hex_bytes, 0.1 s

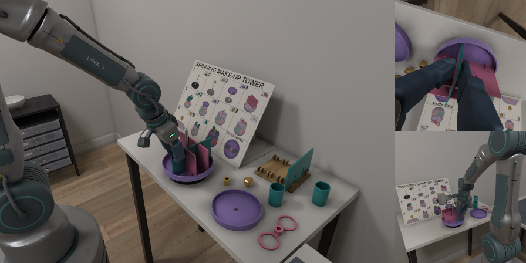R -74 473 690, 27 94 21, -59 0 80, 10. Base. Camera 1370, -1 49 87, 100 2 0

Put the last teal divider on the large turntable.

7B580573D800800800E38800800800
